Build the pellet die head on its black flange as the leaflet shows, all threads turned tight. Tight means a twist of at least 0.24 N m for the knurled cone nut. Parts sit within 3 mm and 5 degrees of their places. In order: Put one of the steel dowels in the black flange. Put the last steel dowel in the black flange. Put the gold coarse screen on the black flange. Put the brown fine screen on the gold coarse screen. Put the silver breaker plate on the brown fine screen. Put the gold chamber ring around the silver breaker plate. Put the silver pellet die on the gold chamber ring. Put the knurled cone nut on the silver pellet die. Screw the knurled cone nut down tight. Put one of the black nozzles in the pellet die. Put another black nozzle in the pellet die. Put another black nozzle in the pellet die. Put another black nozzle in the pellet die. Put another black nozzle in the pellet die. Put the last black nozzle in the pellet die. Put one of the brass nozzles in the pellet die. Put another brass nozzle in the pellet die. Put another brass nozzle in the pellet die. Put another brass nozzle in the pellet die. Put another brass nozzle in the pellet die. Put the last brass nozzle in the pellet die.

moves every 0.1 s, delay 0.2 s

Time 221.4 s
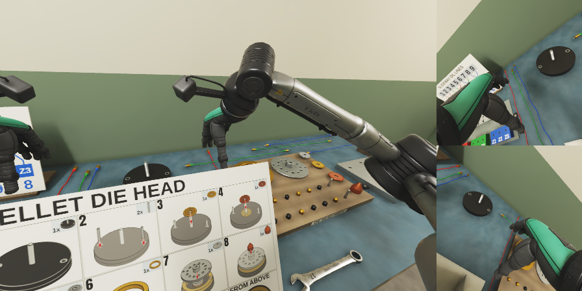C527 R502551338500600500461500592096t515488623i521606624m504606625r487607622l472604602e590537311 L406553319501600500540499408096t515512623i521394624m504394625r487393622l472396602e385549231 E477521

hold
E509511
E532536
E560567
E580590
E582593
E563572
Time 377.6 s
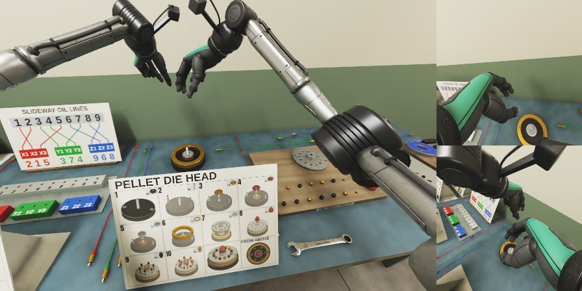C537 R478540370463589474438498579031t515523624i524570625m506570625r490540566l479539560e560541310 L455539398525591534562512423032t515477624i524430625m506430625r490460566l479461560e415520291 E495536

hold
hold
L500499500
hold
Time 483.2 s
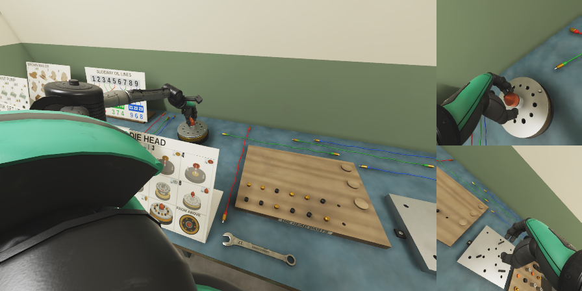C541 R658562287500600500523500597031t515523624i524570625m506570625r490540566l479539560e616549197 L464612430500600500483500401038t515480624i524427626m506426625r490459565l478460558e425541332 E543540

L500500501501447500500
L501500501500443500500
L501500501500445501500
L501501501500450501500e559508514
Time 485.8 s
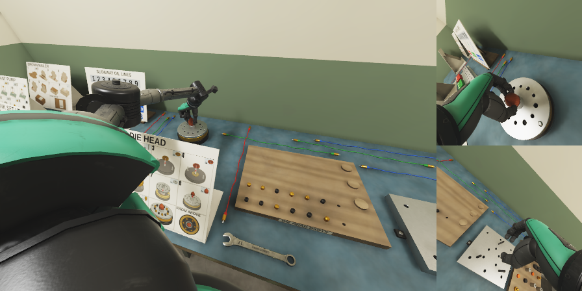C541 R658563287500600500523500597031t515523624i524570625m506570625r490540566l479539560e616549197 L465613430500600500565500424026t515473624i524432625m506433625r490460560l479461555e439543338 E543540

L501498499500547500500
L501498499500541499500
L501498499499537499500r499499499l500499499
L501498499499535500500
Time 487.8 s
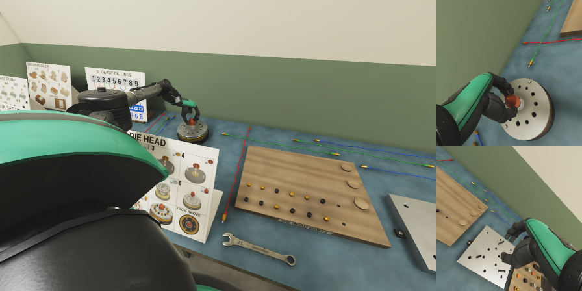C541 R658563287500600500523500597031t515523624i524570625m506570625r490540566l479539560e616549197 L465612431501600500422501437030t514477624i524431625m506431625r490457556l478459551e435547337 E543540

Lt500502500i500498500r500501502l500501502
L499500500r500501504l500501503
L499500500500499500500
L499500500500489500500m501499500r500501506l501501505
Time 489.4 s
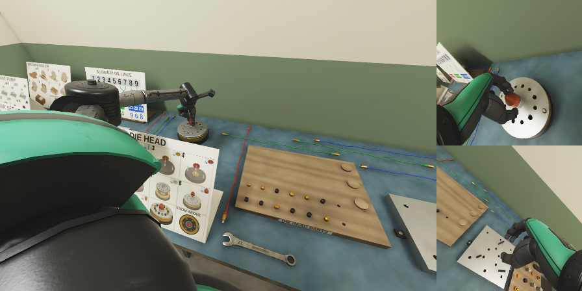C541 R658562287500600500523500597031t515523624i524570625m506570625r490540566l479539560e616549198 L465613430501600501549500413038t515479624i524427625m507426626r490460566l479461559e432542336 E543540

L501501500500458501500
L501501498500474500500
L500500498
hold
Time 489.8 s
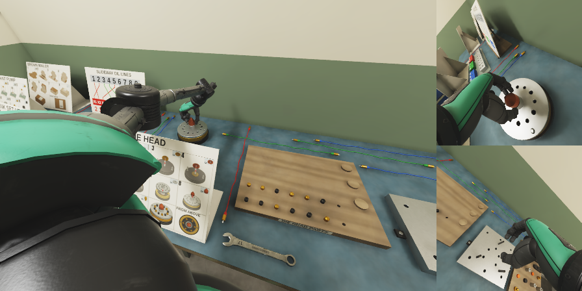C541 R658563287500600500523500597031t515523624i524570625m506570625r490540566l479539560e615549197 L465613430501600501592500460038t515479624i524427625m507426626r490460566l479461559e453547341 E543540

hold
hold
Lm500501500
Lt500496500i500505500m500506500
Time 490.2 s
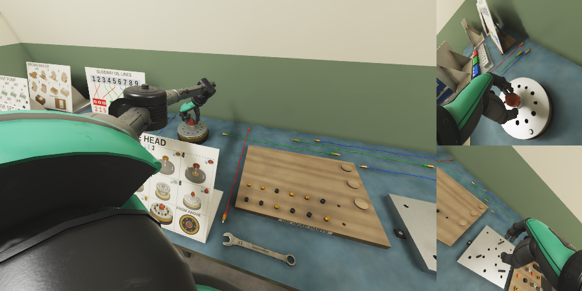C541 R658562287500600500523500597031t515523624i524570625m506570625r490540566l479539560e616549198 L465613430501600501593500464038t515479624i524427625m507426626r490460566l479461559e457547342 E543540

hold
Lt500496500i500505500m500506500
Lt500496500i500499500m500500499
hold
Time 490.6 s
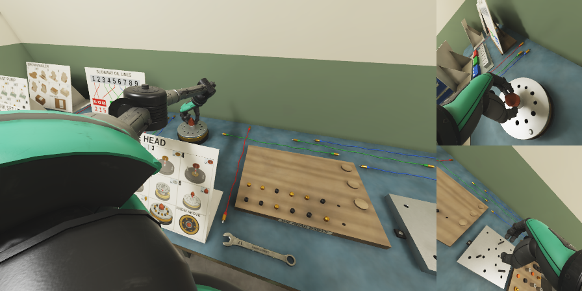C541 R658563287500600500523500597031t515523624i524570625m506570625r490540566l479539560e615549197 L465613430501600501593500464032t515477624i524429626m507429626r490460566l479461559e457547342 E543540

Lt500501500i499502499m500503499
Lt501493498i499507498m499508498r500500499l500500499
Lt501485496i499511498m499512497r500500497l500500497
Lt502480494i499513497m499512496
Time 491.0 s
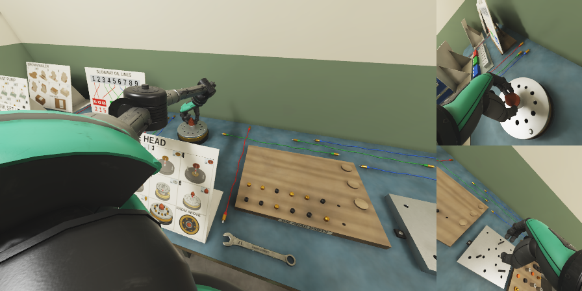C541 R658563287500600500523500597031t515523624i524570625m506570625r490540566l479539560e616549197 L465613430501600501593500464030t515474624i524429625m507430626r490460566l479461559e457547342 E543540

Lr500500497l501500497
L501499500500511500500r500500497l501499498e483494500
L500499500500527500500l501499498
L499499499500541500500r500500497l500500498
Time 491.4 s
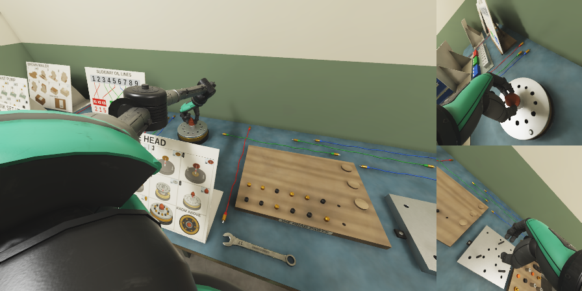C541 R658563287500600500523500597031t515523624i524570625m506570625r490540566l479539560e616549197 L465613430501600501593500463025t515473624i525432625m506432625r490460562l479461556e457547342 E543540

L499499499499549500500l500500498
L499499499499553500500r500499497l500500498
L500499499499555500500
L501499499500554499500r500499498l500499498
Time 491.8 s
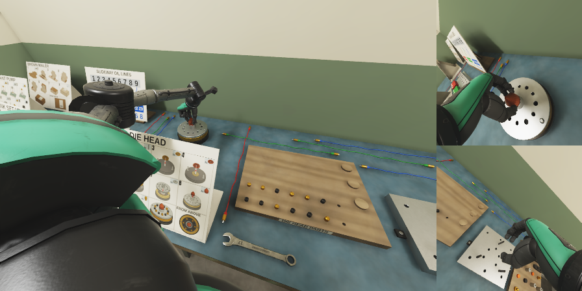C541 R658562287500600500523500597031t515523624i524570625m506570625r490540566l479539560e616549197 L465613430500600500557500418025t515473624i524432625m505432625r490460559l479460553e439543338 E543540

L501499499500548499500
L501499499500541499500i498511497r499499499
L501499499500538500500
L501499499500537500500t499482494r499499499l500499500
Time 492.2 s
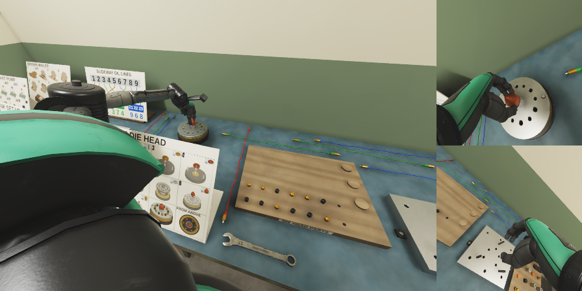C541 R658562287500600500523500597031t515523624i524570625m506570625r490540566l479539560e616549197 L464613430500600500489500401025t516473624i524432625m505432625r490459557l479459551e426541332 E543540

L502499499499536500500t495482494m501509497r500499499
L502499499499533500500
L503499499499523499500
Lt494481494
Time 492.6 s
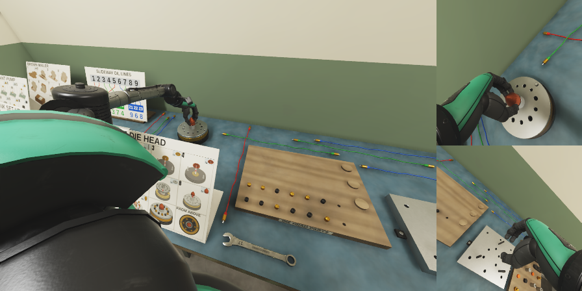C541 R658562287500600500523500597031t515523624i524570625m506570625r490540566l479539560e616549197 L464612430499600501443500418025t519473624i524431625m505433625r490458556l478458551e427543333 E543540

hold
hold
Lt498490498i499505499m501505499
Lt504500500i500499500m500501500
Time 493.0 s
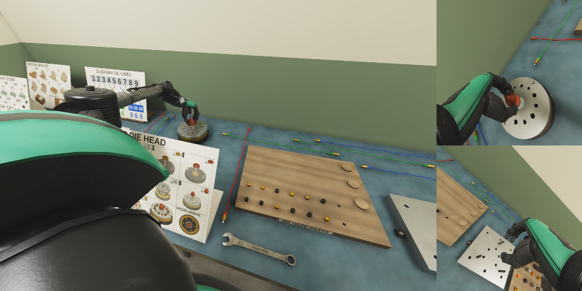C541 R658562287500600500523500597031t515523624i524570625m506570625r490540566l479539560e616549197 L464612431500600501432501427025t517473624i524432625m505433625r490457556l478458551e430545334 E543540

Lt505501500i500498500m499500500
Lt504501500i500497500m499499499
L500499499500500500500t502501500i500497500m500498499
Lt501502500i500497500m500498500
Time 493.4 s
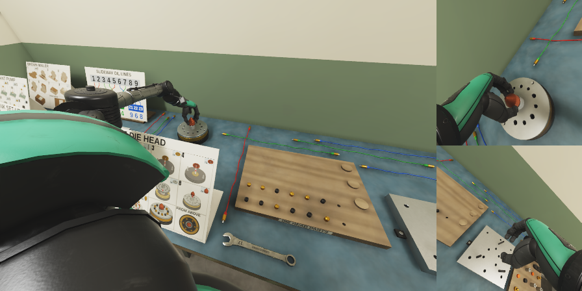C541 R658562287500600500523500597031t515523624i524570625m506570625r490540566l479539560e616549197 L465612430500600500432500427029t516475624i524431625m505432626r490457556l478458551e431545334 E543540

Lt501503500m500497500
Lt500502500m500498500
Lt499501500m501498500r500501502l500501502
Lt498501500r500501504l500501503
L500500500500493500500t498501500i500499500m501499500r500503505l501502505
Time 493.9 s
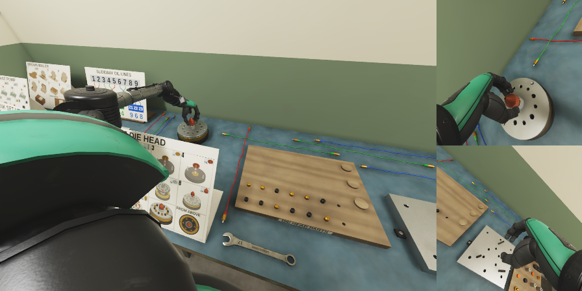C541 R658562287500600500523500597031t515523624i524570625m506570625r490540566l479539560e616549197 L465612430500600500431501427034t518478624i524428625m505429625r490457556l478458551e430545335 E543540

L500500499500479500500t498501500r500501506l500501503e487489495
L499500498500469500500
L500499498501465500500r500499503l500500502
L501500498501465500500r500500502
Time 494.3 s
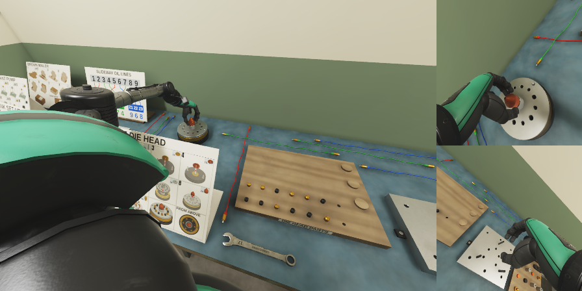C541 R658562287500600500523500597031t515523624i524570625m506570625r490540566l479539560e616549197 L465612430500600500437500423036t517479624i524427625m506427625r490460561l478460555e428543334 E543540

L501499500501464499500r500500502
L500500501500461499500l500500501
L500500501500454500500
L501499501501449500500l501500501
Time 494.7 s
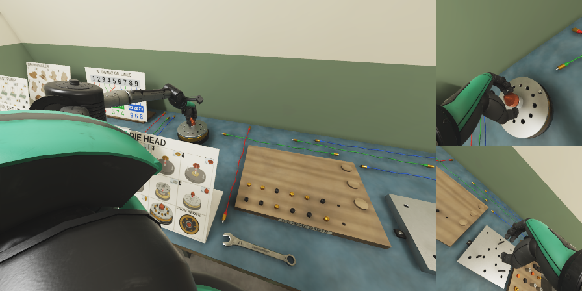C541 R658563287500600500523500597031t515523624i524570625m506570625r490540566l479539560e616549198 L464612430500600500486500401038t516479624i524427625m506426625r490460565l478460558e425541332 E543540

L501499501501445500500e538505517
L501500501501445500500
L501500501500450501500l500501501
L501501500500456501500
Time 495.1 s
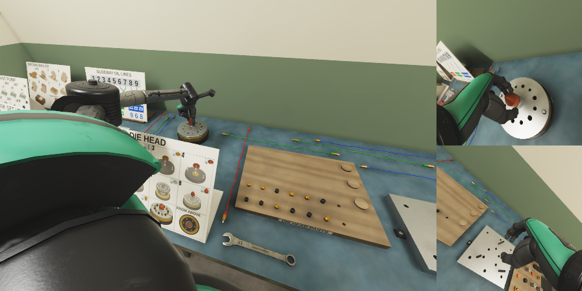C541 R658562287500600500523500597031t515523624i524570625m506570625r490540566l479539560e616549198 L465613430501600501551500414037t516479624i524427625m506427625r490459566l479460559e434542337 E543540

L501501499499464500500
L501500499499479500500
L500500498499492500500
hold
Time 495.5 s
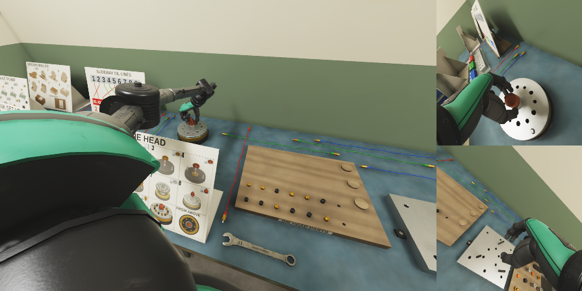C541 R658563287500600500523500597031t515523624i524570625m506570625r490540566l479539560e615549197 L465613430501600501592500460037t516479624i524427625m506427625r490459566l479461559e456546342 E543540

L499500499500500500500
Lt499497500i500503500m500504500
Lt499496500i500504500m500505500
Lt500496500i500504500m500505500
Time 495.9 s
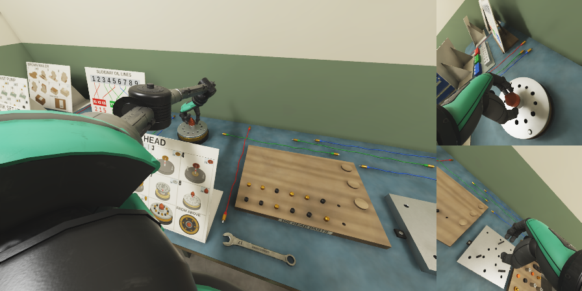C541 R658562287500600500523500597031t515523624i524570625m506570625r490540566l479539560e616549197 L465613430501600500594499467037t516479624i524427625m506427625r490459566l479461559e460547342 E543540

Lt500496500i500504500m500501500
Lt500497500i500499500
Lt500499500i499501500m500502499
L501500500t502482495i498510498m500511496r500500498l500500499
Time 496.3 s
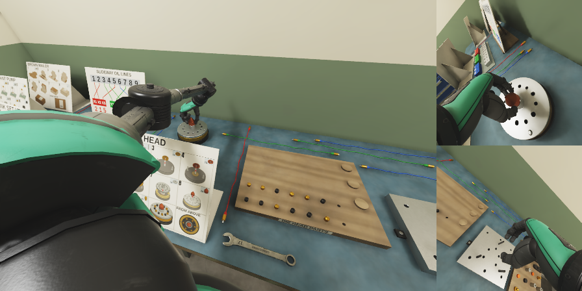C541 R658562287500600500523500597031t515523624i524570625m506570625r490540566l479539560e616549197 L465613430500600500594500467030t515475624i524429625m506430626r490459566l479461559e460547342 E543540

Lt504466487i498519495m499519493r500500497l501500497
L500500500500505500500t503468488i498517495m499517494
L499499501500518500500t503468487i498517495m500516494r500500497l501499497
L499499500500527500500t504464484i497520493m500518492r500500497
L499499500500520500500t505460481i498522493m500520491l500500498
Lt504460480i497522492r500500497l500500498
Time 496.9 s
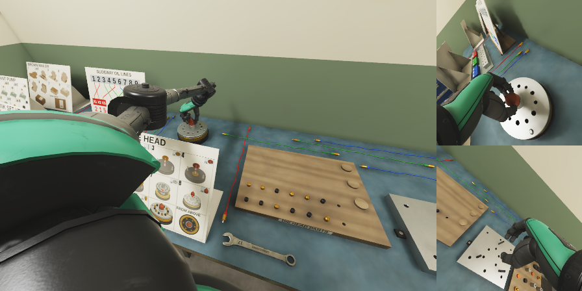C541 R658563287500600500523500597031t515523624i524570625m506570625r490540566l479539560e615549198 L465613430500600500591500458025t515472624i524431625m505433625r490460563l479461556e454546342 E543540

Lt503464483i497520493m500517492l500500498
Lt504461480i497522492m500519491r500499497l500499498
L500499501500505499500t504460480l500499498
L500499501500519499500r500499498e478492495
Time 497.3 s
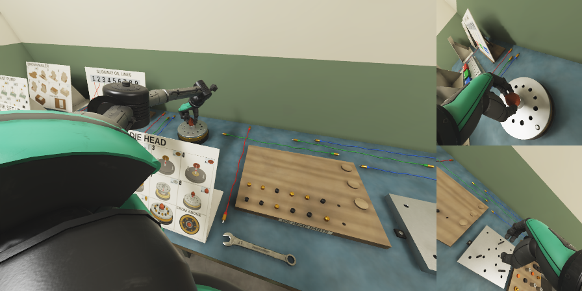C541 R658562287500600500523500597031t515523624i524570625m506570625r490540566l479539560e616549198 L465613430500600500582500443024t516472624i523431625m505434625r490460560l479460554e447545341 E543540

L500499500500527500500l500499499
L500499500500520500500
Lr499499499l500499499
hold
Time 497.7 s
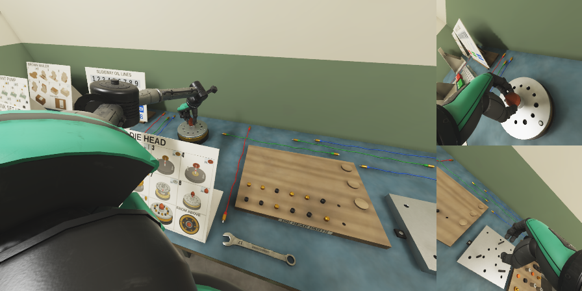C541 R658562287500600500523500597031t515523624i524570625m506570625r490540566l479539560e616549198 L464613430500600500572500430024t516472624i524431625m505434625r490459557l478459552e440543339 E543540

hold
L501499501500506500500
L501498501500512499500
L501498501500515499500
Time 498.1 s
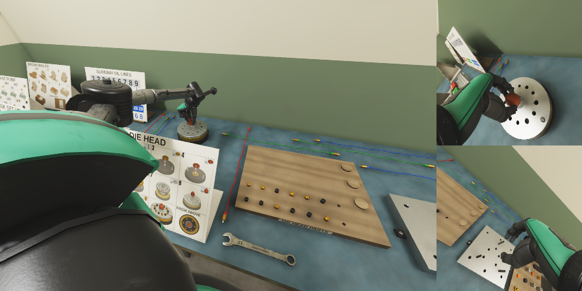C541 R658562287500600500523500597031t515523624i524570625m506570625r490540566l479539560e616549197 L464613430500600501563500422024t515472624i524431625m506433625r490458556l478458551e438543338 E543540

L501498501500514500500
L501498500500509500500
hold
hold
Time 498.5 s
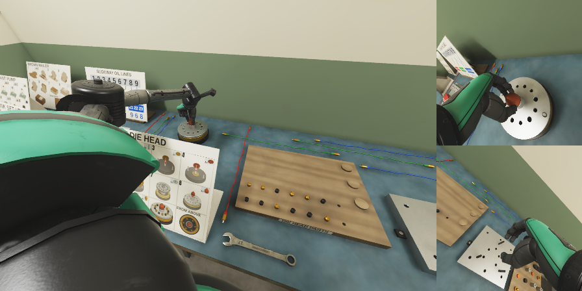C541 R658562287500600500523500597031t515523624i524570625m506570625r490540566l479539560e616549198 L464613430500600501548500412024t515472624i524432625m506433625r490458556l478458551e434542337 E543540

hold
L501498500500506500500
L501498500500512500500
L501498500500515500500
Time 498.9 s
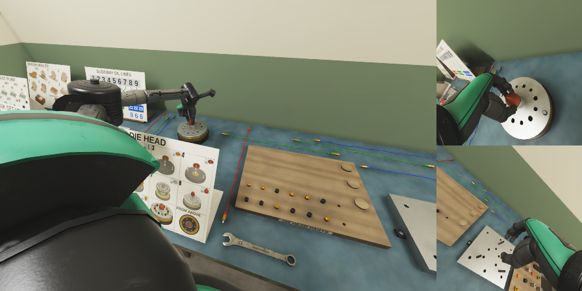C541 R658562287500600500523500597031t515523624i524570625m506570625r490540566l479539560e616549197 L464613430500600501545500411024t515472624i524431625m506433625r490458556l478458551e433542336 E543540

L502498500500514499500
L502498500500509499500t502461481r500499499
hold
hold
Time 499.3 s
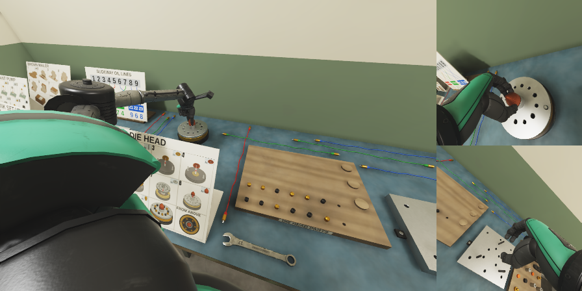C541 R658562287500600500523500597031t515523624i524570625m506570625r490540566l479539560e616549197 L464613430500600501529501404024t518472624i524431625m505434625r490458556l478458551e429541334 E543540

Lt499460480m500517492
L503498500
hold
hold
Lt498461481
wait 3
L503498500500506500500
L503498500500510500500t497461481
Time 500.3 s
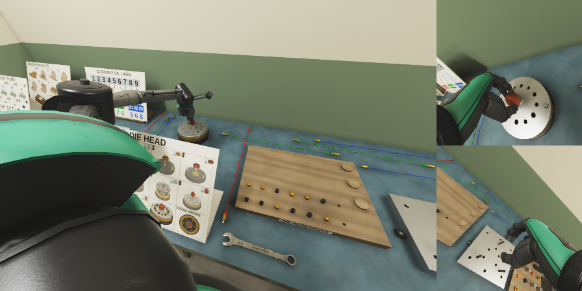C541 R658562287500600500523500597031t515523624i524570625m506570625r490540566l479539560e616549197 L464613430500600501526501404024t518472624i524431625m505434625r490457556l478458551e429541334 E543540

L503498500500508500500
hold
hold
hold
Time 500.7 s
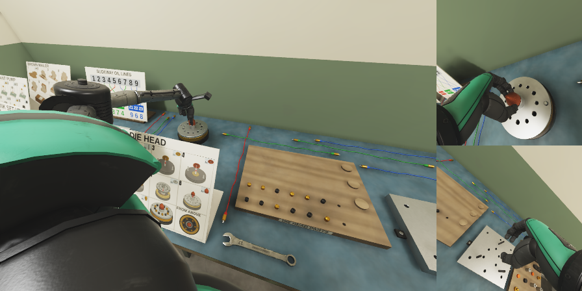C541 R658562287500600500523500597031t515523624i524570625m506570625r490540566l479539560e616549197 L464613430500600501519501402024t518472624i523431625m505435625r490457556l478458551e428541334 E543540

hold
L503498500500502499500t498470488i499518495m500513495
Lt498489497i500506499m500504499
Lt500501500i500499500m500499500
Li500499500m500499500
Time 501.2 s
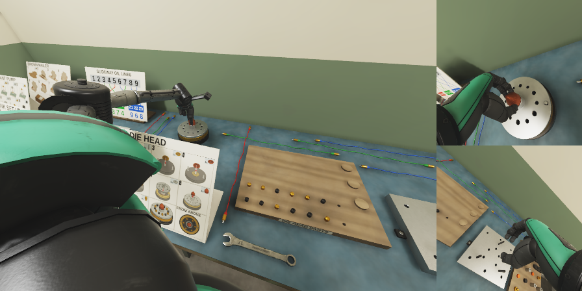C541 R658562287500600500523500597031t515523624i524570625m506570625r490540566l479539560e616549197 L464613430500600501518501402024t518472624i523431625m505435625r490457556l478458551e428541334 E543540

Lt500501500i500499500m500498500
Lt500501500i500498500
Lt500506500i500495500m501495500r500501501l500501501
Lt499508500i500494500m501493499r500501502
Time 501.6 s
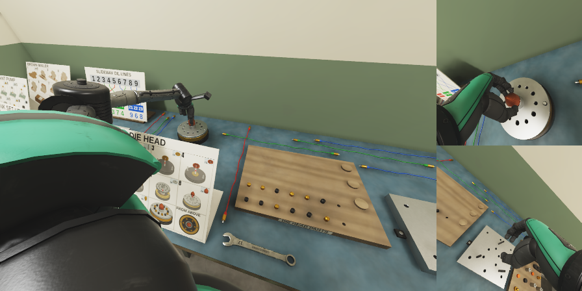C541 R658562287500600500523500597031t515523624i524570625m506570625r490540566l479539560e616549197 L464612430501600501517501401030t517475624i523429626m505431625r490457556l478458551e428541334 E543540

Lt498506500i500497500m502493499r500501505l501502505
Li500501500m501497500r500501504l501501504
Lt499500500r500501507l501501506
Lm500501501
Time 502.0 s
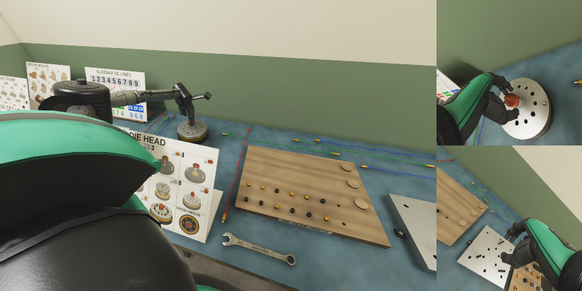C541 R658562287500600500523500597031t515523624i524570625m506570625r490540566l479539560e616549197 L464612430501600501517501401043t516482624i523423626m506424625r490459559l478460554e428541334 E543540

Lm500501500r500501504l501501503
Lr500500502
L500500499500497500500r500500501l500500501
L500501499500485500500
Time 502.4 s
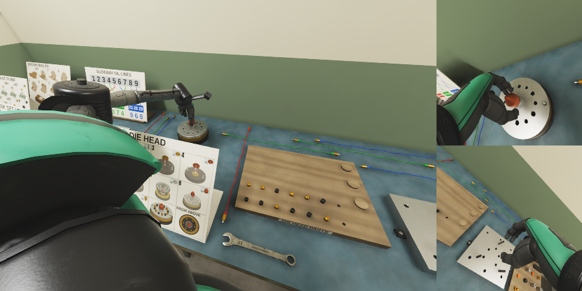C541 R658562287500600500523500597031t515523624i524570625m506570625r490540566l479539560e616549197 L464612430501600501517501401041t515482624i523425626m506425625r490460565l479461558e428541334 E543540

L501501499500472500500
L501501500500465500500
L501500500500465500500
L500500499500477501500e521502509
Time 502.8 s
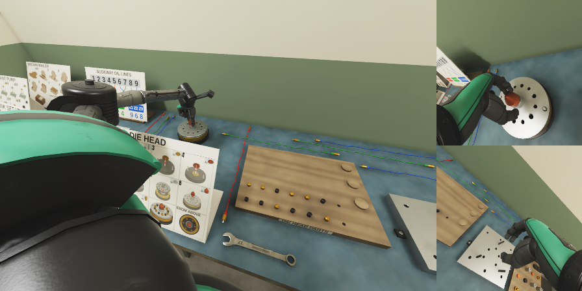C541 R658562287500600500523500597031t515523624i524570625m506570625r490540566l479539560e616549198 L465613430501600501541500409041t515481624i523425626m506425625r490460566l478461559e431542335 E543540

hold
hold
L500500500500500500500
hold
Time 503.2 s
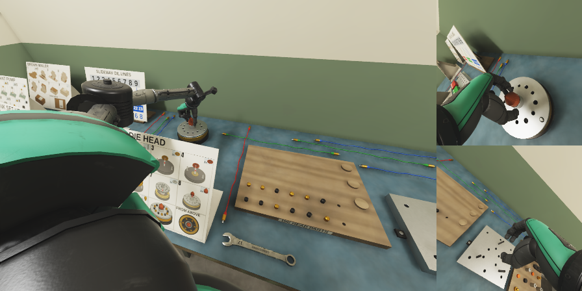C541 R658562287500600500523500597031t515523624i524570625m506570625r490540566l479539560e615549197 L464613429500600500564500423041t515481624i523425626m506425625r490460566l478461559e438543338 E543540

hold
L500499500t500498500i500503500m500502500
Lt500496500i500505500m500505500
Lt499496500i500505500
